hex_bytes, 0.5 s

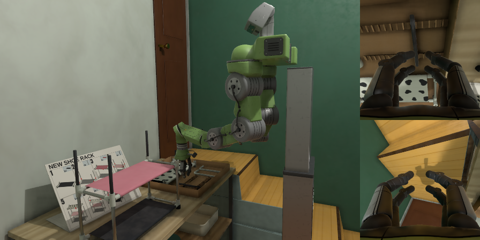R 430 429 1897, 0 86 50, -70 36 -62, 24, tips 18 -20 146, 18 20 146, -18 20 146, -18 -21 147. L 4 505 1435, 2 100 4, -57 5 -82, 19, tips 19 18 147, 18 -18 146, -18 -18 147, -18 18 147. Base. Camera 1373, 0 14 99, 100 3 0

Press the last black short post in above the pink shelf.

7FE802800800800800CFD80080080080080080080080080080080080091F79792F8E17F9723D7F800800800800800800800800800800800800800800800
